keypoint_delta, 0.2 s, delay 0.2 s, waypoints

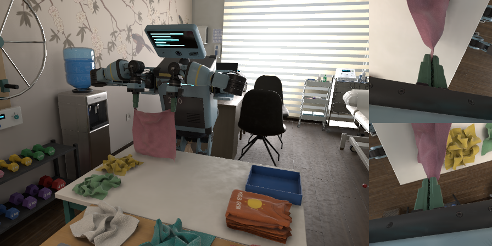R -265 326 1435, -3 99 -14, -35 -15 -92, 2. L -54 328 1356, -7 99 -13, 35 15 93, 2. Base. Camera 1420, 0 28 96, 100 -2 0

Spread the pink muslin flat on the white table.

R543441485492498486496498494 L546440478496500490500500498 B500500500
